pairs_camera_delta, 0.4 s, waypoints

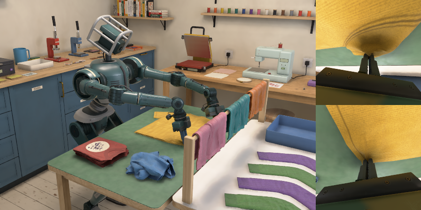R 142 190 1684, 22 96 19, 54 -28 79, 3. L 354 129 1859, 24 96 -17, 90 -15 41, 5. Base. Camera 1534, 0 -94 -33

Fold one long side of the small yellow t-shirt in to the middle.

R: position x=+0 y=-4 z=-1 rotation rx=-0.4 ry=+0.2 rz=-0.6 grip=-3 | L: position x=+0 y=-9 z=-2 rotation rx=+0.0 ry=-1.9 rz=-0.7 grip=+2
